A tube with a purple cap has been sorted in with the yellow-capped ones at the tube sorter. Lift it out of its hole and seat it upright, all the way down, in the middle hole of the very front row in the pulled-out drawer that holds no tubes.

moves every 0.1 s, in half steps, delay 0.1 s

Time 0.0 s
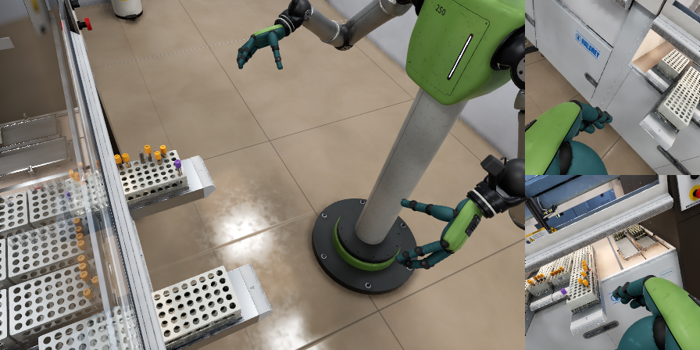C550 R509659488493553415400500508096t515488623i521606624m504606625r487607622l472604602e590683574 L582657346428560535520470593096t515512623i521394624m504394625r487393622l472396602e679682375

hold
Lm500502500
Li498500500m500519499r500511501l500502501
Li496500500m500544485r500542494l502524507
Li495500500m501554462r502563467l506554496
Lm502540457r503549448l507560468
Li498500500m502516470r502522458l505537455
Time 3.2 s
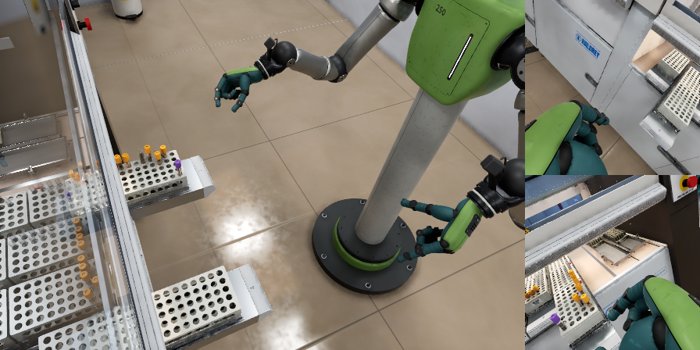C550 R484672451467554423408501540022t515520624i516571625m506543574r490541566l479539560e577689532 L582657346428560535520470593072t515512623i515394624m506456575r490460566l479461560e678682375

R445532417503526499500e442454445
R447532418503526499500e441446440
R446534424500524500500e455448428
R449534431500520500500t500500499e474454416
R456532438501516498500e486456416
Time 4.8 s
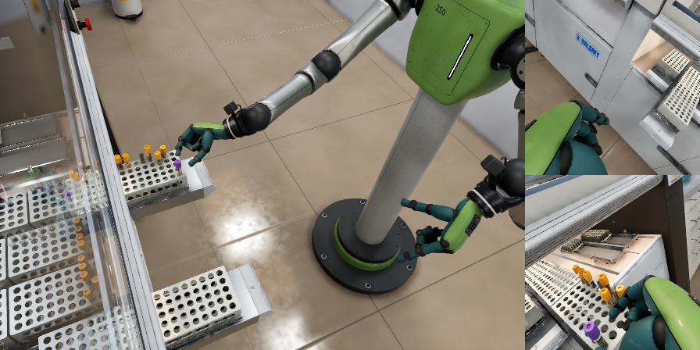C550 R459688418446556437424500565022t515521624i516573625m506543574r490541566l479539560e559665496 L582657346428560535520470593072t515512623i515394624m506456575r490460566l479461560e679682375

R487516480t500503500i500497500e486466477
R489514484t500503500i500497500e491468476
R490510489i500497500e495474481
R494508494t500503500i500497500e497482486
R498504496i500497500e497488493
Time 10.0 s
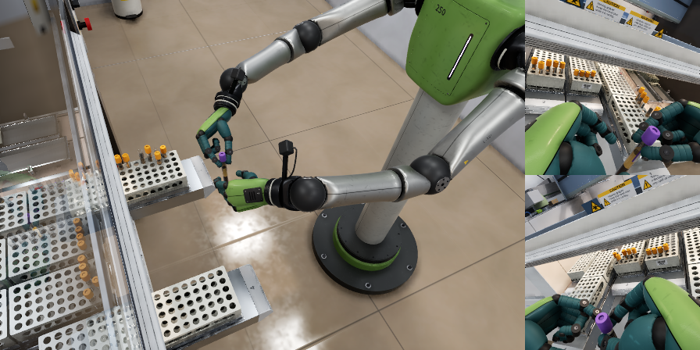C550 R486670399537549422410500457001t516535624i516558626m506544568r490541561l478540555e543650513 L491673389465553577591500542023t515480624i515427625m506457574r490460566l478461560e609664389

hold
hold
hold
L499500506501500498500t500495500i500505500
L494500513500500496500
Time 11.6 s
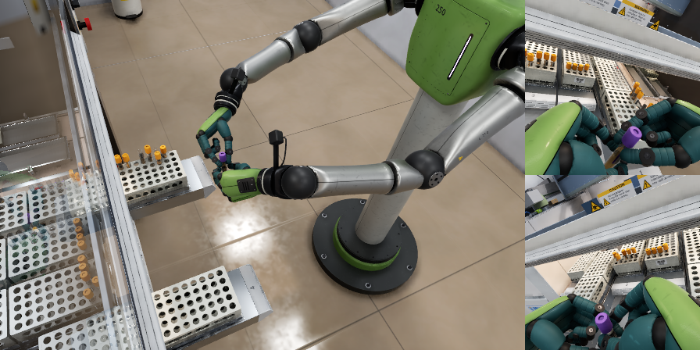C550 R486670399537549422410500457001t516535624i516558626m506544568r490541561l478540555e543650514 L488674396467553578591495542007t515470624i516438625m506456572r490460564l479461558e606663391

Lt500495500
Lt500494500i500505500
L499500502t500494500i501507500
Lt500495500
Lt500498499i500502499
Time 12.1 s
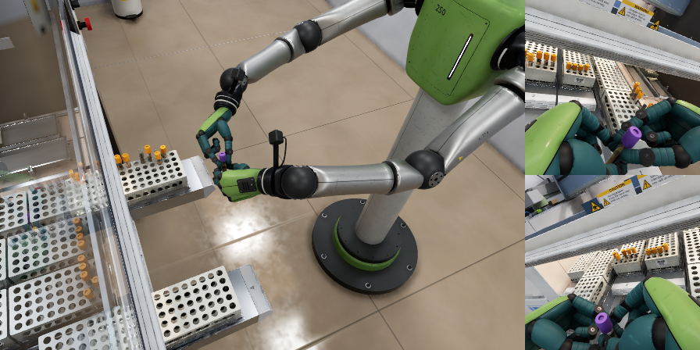C550 R486670399537550422410500457001t516535624i516558626m506544568r490541561l478540555e543650514 L488674396467553578591495542002t515466625i516441626m506456574r490460566l479461560e606663391

Lt500495498i500505498m500500499r500500498l500500498
Lm500500497r500500497
Lt500493498i501506498r500500497l501500497
Rt499503499 Lm500500497r500500497
Rt500501500i500498500
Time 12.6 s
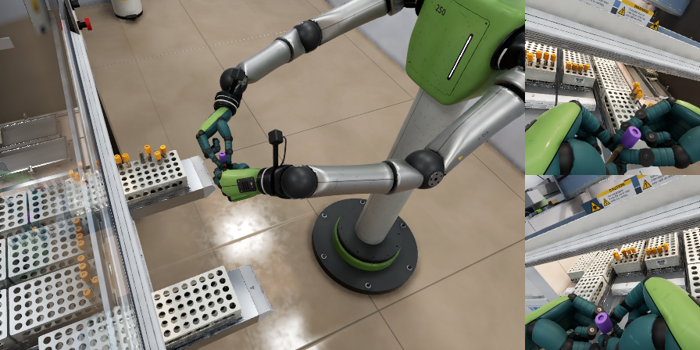C550 R486670399537549422410500457001t516535624i516558626m506544568r490541561l478540555e543650514 L488674396467553578591495542001t515465624i516442626m506456572r490460564l478461558e606663392

Rt500499500i500501500 Lt501494499m500500497r500499498l500499498
Rt500499500i500502500
Rt500498500i500502500
Rt500497500i500503500
Rt500494500i499507500m500500501r500500501l500500501
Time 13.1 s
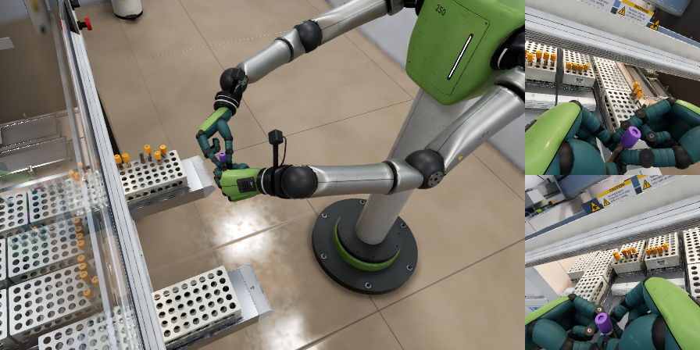C550 R486670399537549422410500457003t516534624i516559626m506544568r490541561l478540555e543650514 L488674396467553578591495542000t515464625i516442626m506456568r490459561l479460555e606663392

Rt499489500i499509500m500499503r500500502l500500502
Rt499488500i499509500m500499504l501499503
Rt499493500r500500502l501499503
Rt500501500i499505499m500500502r500500502
Rm500500502r500500502l500500502
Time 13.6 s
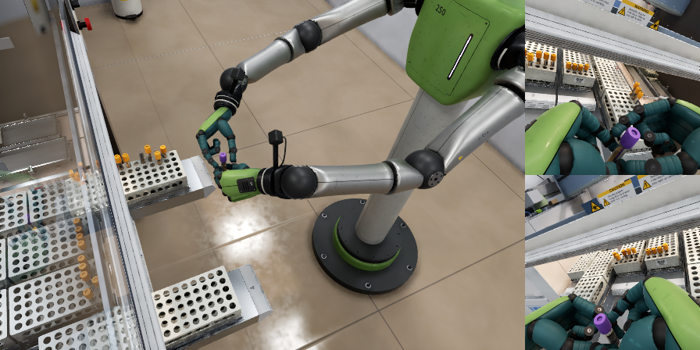C550 R486670399537549422410500457019t515522624i515569626m506543572r490541563l479539558e543650514 L488674396467553578591495542000t515464625i516442626m506456568r490459561l479460555e606663392

Ri500499500r500500502
hold
Rr500499501
Ri500498500
Ri500498500
Ri500498500 L501500498
R500498504i500497500 L503500495
R495498511 L506500490
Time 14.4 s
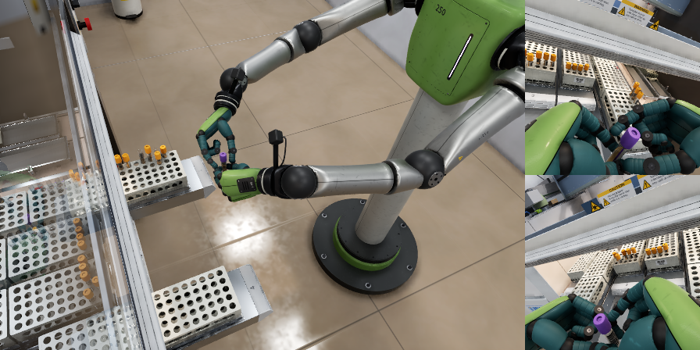C550 R486670399537549421410500457016t515525624i515569626m506543574r490540566l478539560e543650514 L488674396467553578591495542000t515464625i516442626m506456568r490459561l479460555e606663391

R491496523i500500499 L511500479501498498500
R487492532i500501500 L515500467500496500500
R484490544502502501500e490494539 L518500455502486501500
R483486555502504501500e489492552 L518500448502474501500e539522475
R485482566503506502500e490492566 L517500445499468502500e543520468
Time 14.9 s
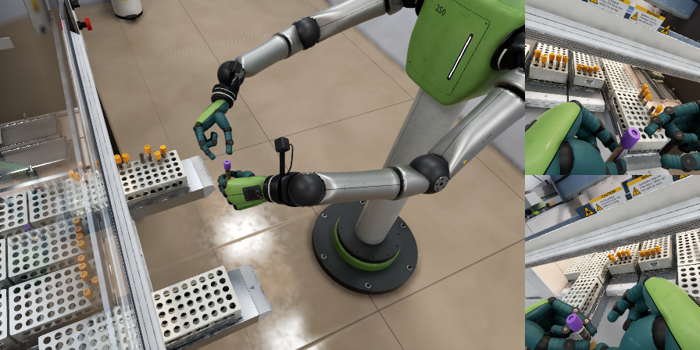C550 R484669406537550422409500458016t515525624i515568626m506543574r490540566l478539560e542650520 L491674389463553576588495547000t515464625i516442626m506456568r490459561l479460555e610665389

R489480575506508501500 L513502445499466502500e537520478
R496480575506508501500 L508502449502466501500
R499480570503508502500 L504500451502466501500
R503484556503506502500 L503500453499466502500
R503486544504504500500 L502502454499466502500
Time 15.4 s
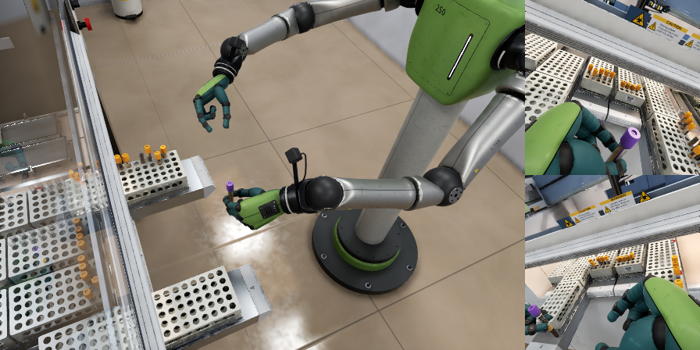C550 R481664426530554421406500465016t515525624i515569626m506543574r490540566l478539560e541647540 L493674374440552561569495572000t515464625i516442626m506456568r490459561l479460555e618670384

R503492530503504499500 L500502455499466502500
R503494518 L500500455499466502500
R502498508 L500502458502466501500e497506512
L500502458502466501500e496500502
L498500457499466502500e492496502
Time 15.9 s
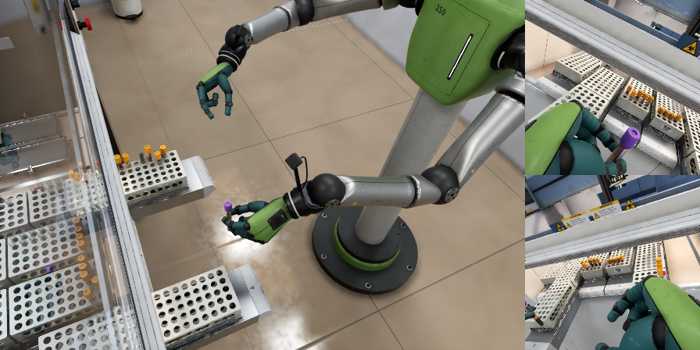C550 R482661433527555421405500467016t515525624i515569626m506543574r490540566l478539560e541646548 L493674360424551539543496590000t515464625i516442626m506456568r490459561l479460555e619673388

L497500458499464502500e488492504
L498500457500464500500e485488502
L498502454500466500500e483484501
L499502452500466500500e482482498
L503504450500466500500e480480497
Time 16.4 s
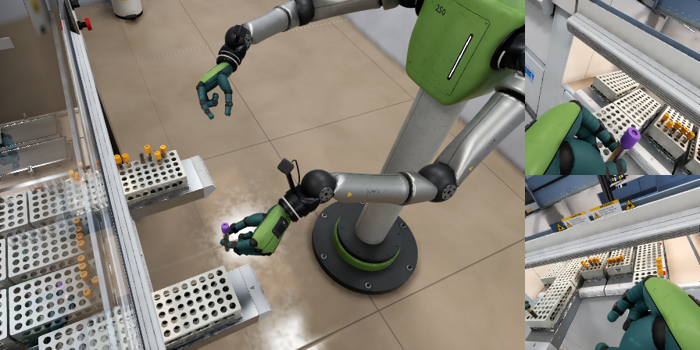C550 R482661433527556421405500467016t515525624i515569626m506543574r490540566l478539560e541646547 L492674346415551511511496599000t515464625i516442626m506456568r490459561l479460555e616670388

L504508448499466502500e479480504
L504518451499468502500
L503526462500478500500
L501532475500486500500
L501528487
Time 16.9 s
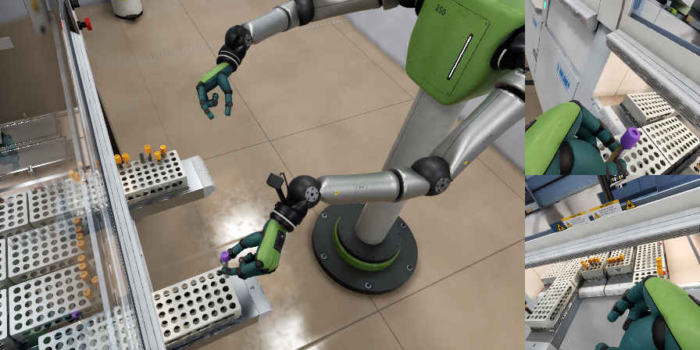C550 R482661433527556421405500467016t515525624i515569626m506543574r490540566l478539560e541646547 L493678332415550487483497598000t515464625i516442626m506456568r490459561l479460555e610665389

L500520496
L501510498
Lt502494498
hold
hold
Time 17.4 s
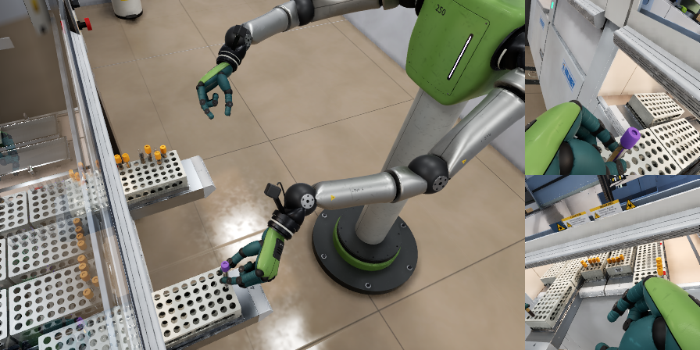C550 R482661433527556421405500467016t515525624i515569626m506543574r490540566l478539560e541646547 L493683330415550484480497598000t515464625i516442626m506456568r490459561l479460555e609665390

L499504497501500503500
L498506496
L498508496501500503500
L498508499
L500508500
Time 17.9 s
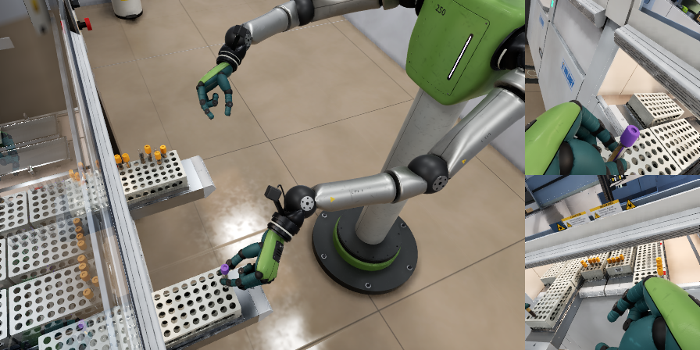C550 R482661433527556421405500467016t515525624i515569626m506543574r490540566l478539560e541646547 L493684330414548484480496598000t516464624i516442626m506456568r490459561l479460555e609665390

L500508500
L500508500
L499508502
hold
hold
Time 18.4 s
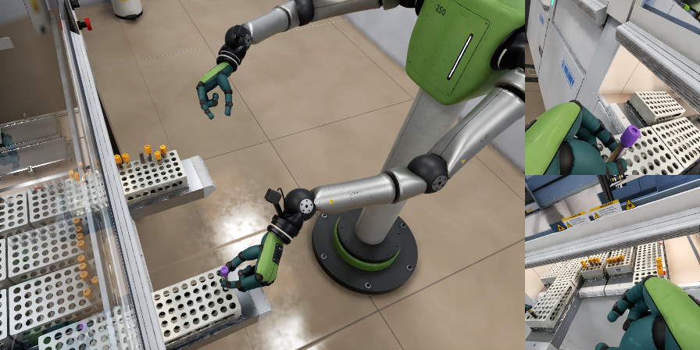C550 R482661433527556421405500467016t515525624i515569626m506543574r490540566l478539560e541646547 L493686330414548484480496598000t516464624i516442626m506456568r490459561l479460555e609665390

hold
L500502500497500501500
L502502501494500501500
L502506501494500501500
L500508500496500502500
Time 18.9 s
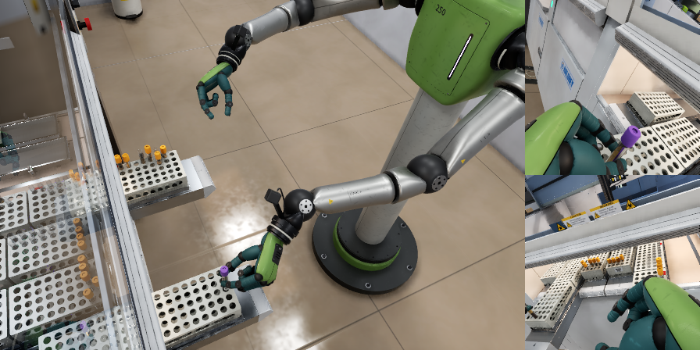C550 R482661433527556421405500467016t515525624i515569626m506543574r490540566l478539560e541646547 L493686330414548483480498598000t516464624i516442626m506456568r490459561l479460555e609666390

L499514502
L499516502
L500518500
L500516500
L500512500t500494499
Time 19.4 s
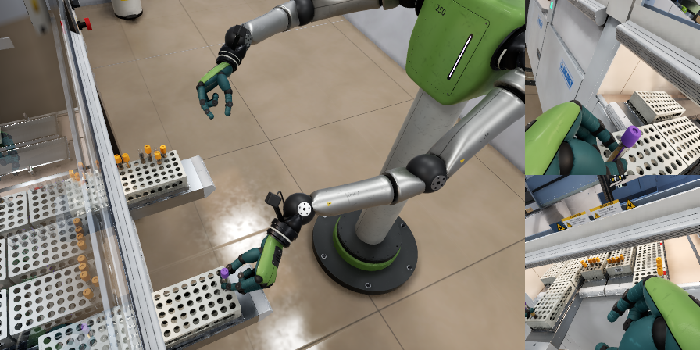C550 R482661433527556421405500467016t515525624i515569626m506543574r490540566l478539560e541646547 L493690330413546483480499598000t516464624i516442626m506456568r490459561l479460555e609666391

L500508500498500499500
hold
hold
L500500500
hold
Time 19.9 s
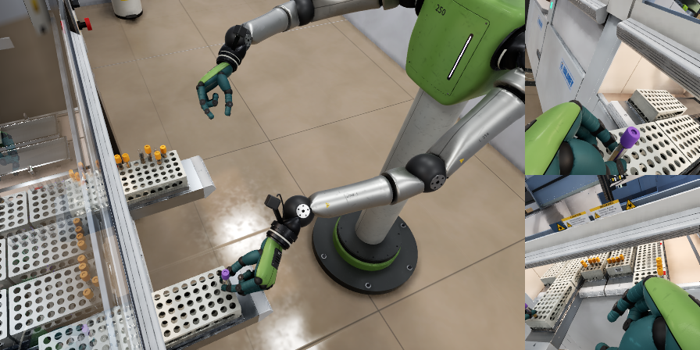C550 R482661433527556421405500467016t515525624i515569626m506543574r490540566l478539560e541646547 L493692330413547482480500598000t515464625i516442626m506456568r490459561l479460555e609666391

hold
L500502500503500499500
L500506500
L499508497503500499500
L499512497504500498500
L501512498
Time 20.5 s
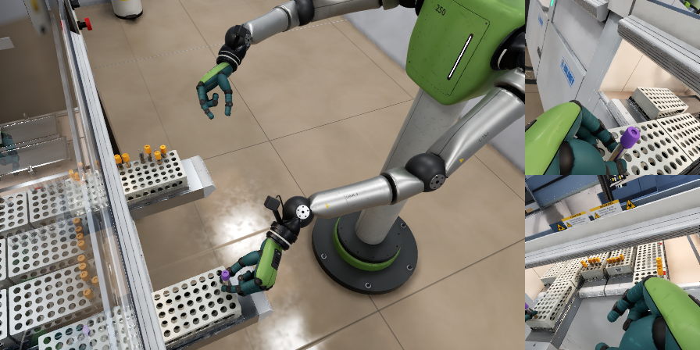C550 R482661433527556421405500467016t515525624i515569626m506543574r490540566l478539560e541646547 L493693330414547483480499598000t515464625i516442626m506456568r490459561l479460555e608665392

L500512500
L500512500
L500510500
L500508500
L500506500
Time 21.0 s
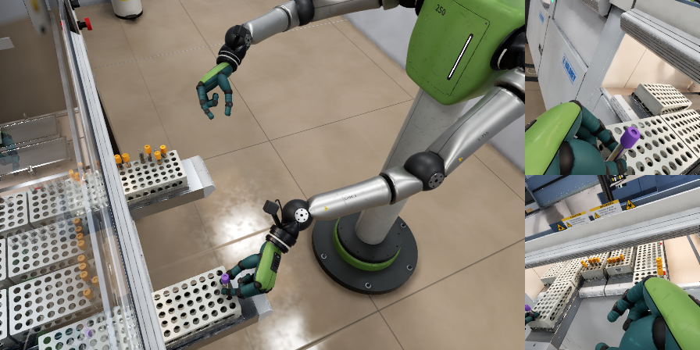C550 R482661433527556421405500467016t515525624i515569626m506543574r490540566l478539560e541646547 L493696330414548483480498598000t515464625i516442626m506456568r490459561l479460555e608665392

hold
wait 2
Lt500497499i500503499
Lt499500500i500501500
Lt500501500i500499500
Lt500502500i500498500
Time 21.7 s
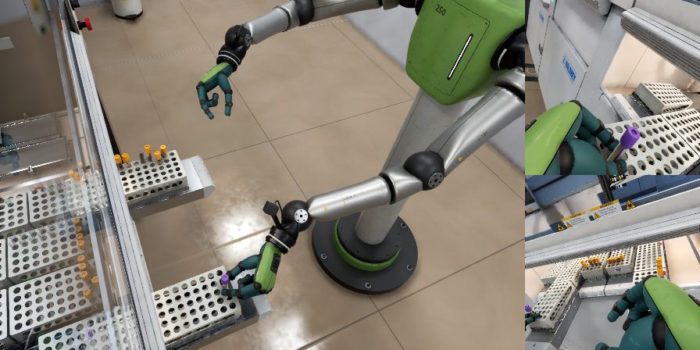C550 R482661433527556421405500467016t515525624i515569626m506543574r490540566l478539560e541646547 L493697330414548483480498598001t515465625i516441626m506456568r490459561l479460555e607665392

Lt501502500i500498500
Lt501503500i500497500
Lt500508500i499492500m500500502r500500502l500500502
Lt499509499i499491499m500501503l500501503
Lm500501504r500501503
